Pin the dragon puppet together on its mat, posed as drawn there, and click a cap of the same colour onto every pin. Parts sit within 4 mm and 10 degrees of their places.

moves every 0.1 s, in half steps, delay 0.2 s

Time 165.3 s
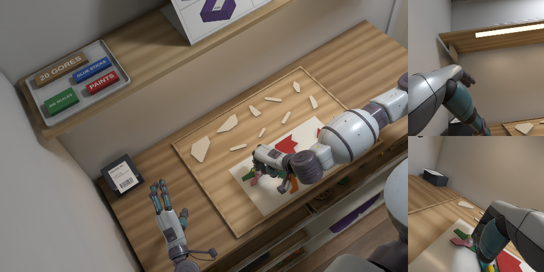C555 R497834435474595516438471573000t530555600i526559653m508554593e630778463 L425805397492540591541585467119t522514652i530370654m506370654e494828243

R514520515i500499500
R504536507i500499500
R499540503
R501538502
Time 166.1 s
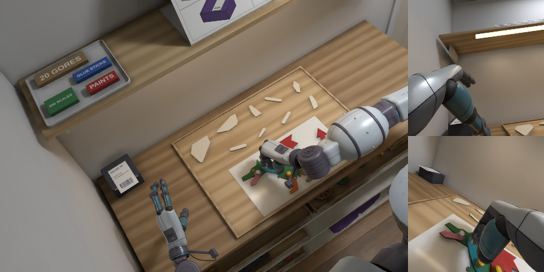C555 R503837439473595517438469572000t530554600i526559654m508554593e638777462 L426804396492539592541585467119t522514652i530370654m506370654e495828243

R514470496
R532478488
R553498480i500499500
R561500478
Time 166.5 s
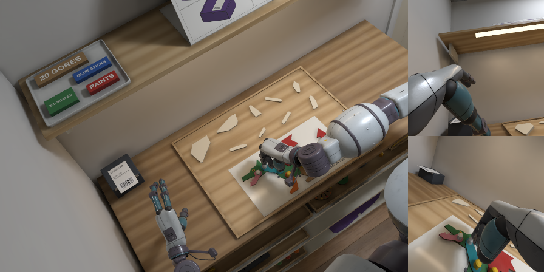C555 R504834439474595516438471572000t530555600i526560654m508554593e638775464 L425805397492540591541585467119t522514652i530370654m506370654e494828243

R551502484i500499500e539490496
R535510489
R516524495
R505534497
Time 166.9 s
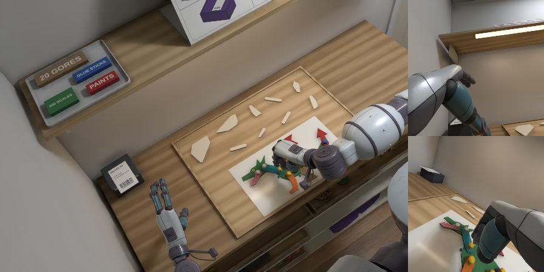C555 R515833435474595516438470572000t530555600i526560654m508554593e648773462 L425804397492539592541585467119t522514652i530370654m506370654e494828243

R500540500
R502538503
R502538503
R502532503
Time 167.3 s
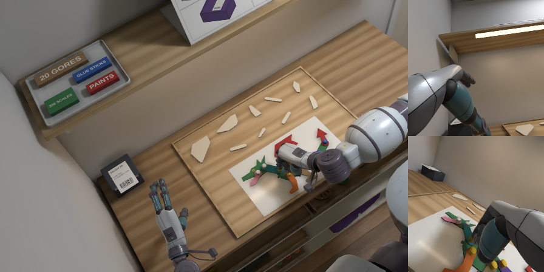C555 R517837435473595517438470572000t530555600i526560654m508554593e650775461 L425804397492539592541585467119t522514652i530370654m506370654e494828243

R499504503e494494506
R503474501i500498499e494482510
R514470489e505484504
R530480476
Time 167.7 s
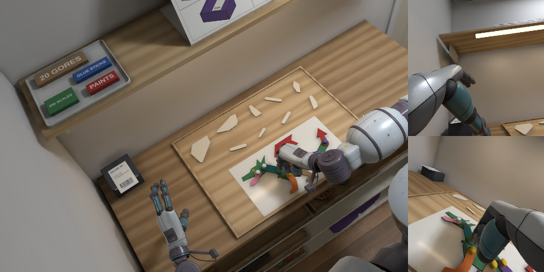C555 R517837434473595516438470572000t530555600i526561654m508554593e650774461 L425805396492540591542585467119t522514652i530370654m506370654e495828243

R537498471i500501500
R532508476
R518524487
R505536497
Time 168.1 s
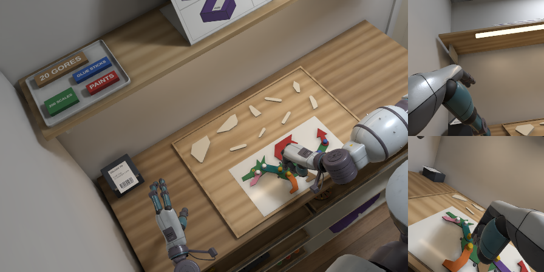C555 R522833431474595516438471572000t530554600i526559653m508554593e653773461 L425804397492540592541585467119t522514652i530370654m506370654e494828243

R498540501
R501538502e496508498
R501540502i499502501
R501532502i499503501
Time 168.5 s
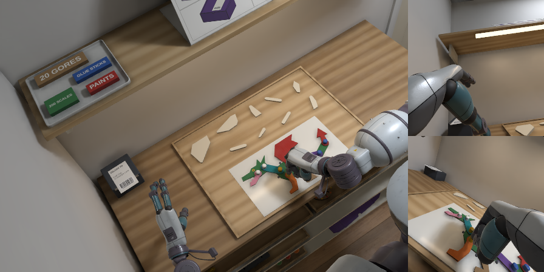C555 R524837430473595517438470572000t530554600i526559653m508554593e655775459 L425804397492539592541585467119t522514652i530370654m506370654e494828243

R499504503
R500476507i500499500
R499470531
R504480554
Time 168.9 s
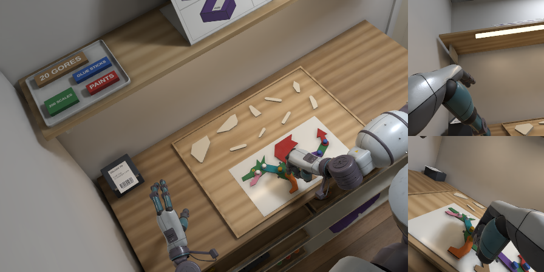C555 R525837429473595516438470572000t530554600i525562654m508554593e655774460 L425805396492540591541585467119t522514652i530370654m506370654e495828243

R508498560i500499500e528462504
R508506553
R503520533
R501534513
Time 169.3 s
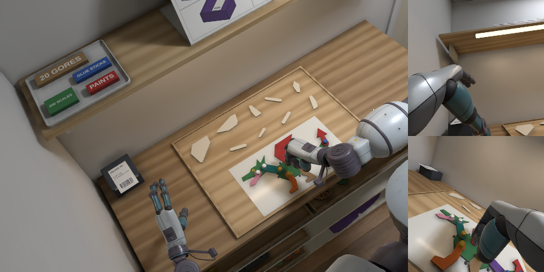C555 R525834438474595516438471573000t530555600i526561654m508554593e659769461 L425804397492540592541585467119t522514652i530370654m506370654e494828243

R499540503
R501538502
R504538502
R504532502
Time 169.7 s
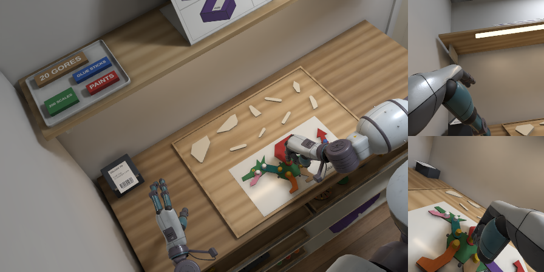C555 R525837443473595516438470572000t530554600i526559654m508554593e661768460 L425804397492539592541585467119t522514652i530370654m506370654e494828243

R503504501e496494505
R504474500
R521470492
R542480480
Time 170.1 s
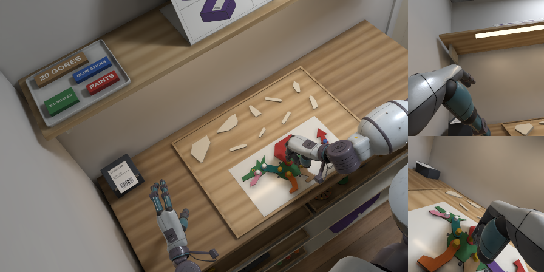C555 R526837442473595516438470572000t530554600i526561654m508554593e661768460 L425805396492540591542585467119t522514652i530370654m506370654e495828243

R555496472
R552502474
R531502486
R510504497
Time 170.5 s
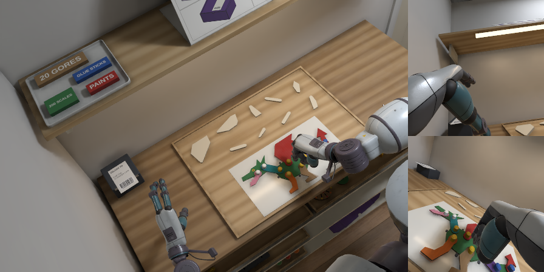C555 R533833439474595516438471573000t530554600i526560654m508554593e668765459 L425804397492540592541585467119t522514652i530370654m506370654e494828243

hold
hold
hold
hold
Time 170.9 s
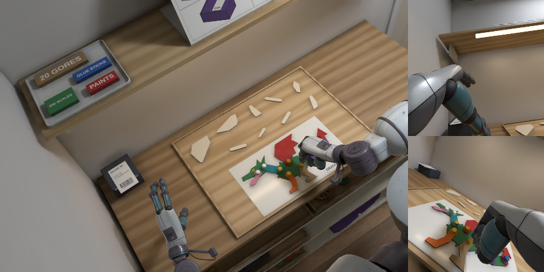C555 R537833437474595516438471573000t530554600i526560654m508554593e671764457 L425804397492540592541585467119t522514652i530370654m506370654e494828243

R502502499
R502504499
hold
hold
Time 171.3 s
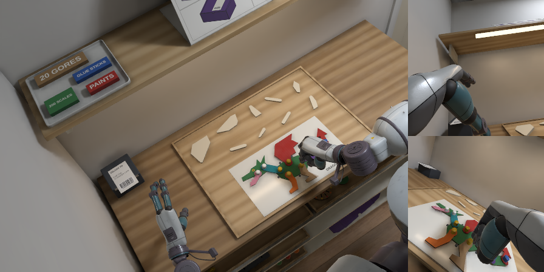C555 R537833437474595516438471573000t530554600i526560654m508554593e671764457 L425804397492540592541585467119t522514652i530370654m506370654e494828243

hold
R500502500
R500508500e493498504
R500522500
R500534500
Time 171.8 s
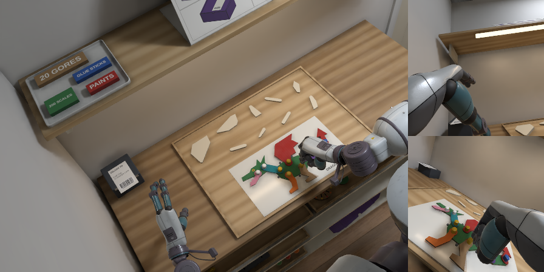C555 R537834437474595516438471573000t530554600i526560654m508554593e671764457 L425804397492540592541585467119t522514652i530370654m506370654e494828243

R499538503
R502540503
R503540501
R503534501
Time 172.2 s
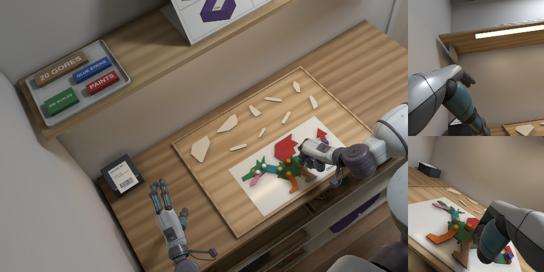C555 R537837438473595517438469572000t530554600i526560654m508554593e671765457 L425804397492539592541585467119t522514652i530370654m506370654e494828243

R501506502
R500476504
R505472520i500498499e509472504
R514480536
